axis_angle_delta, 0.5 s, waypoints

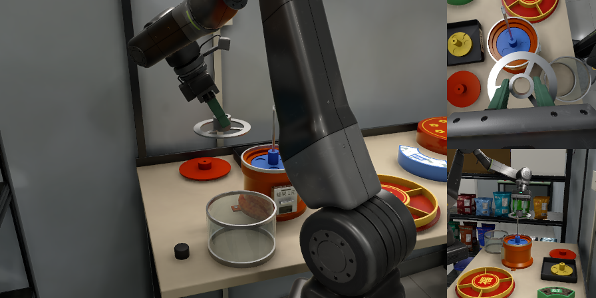R 393 -335 1051, -39 -26 -88, -56 83 0, 39. Camera 35 536 1364, 35 -86 -38, -93 -37 -3

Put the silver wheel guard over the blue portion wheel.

position: -5.7 -5.4 8.3; rotation: -0.77 0.63 0.04 0.3; gripper: 2.9
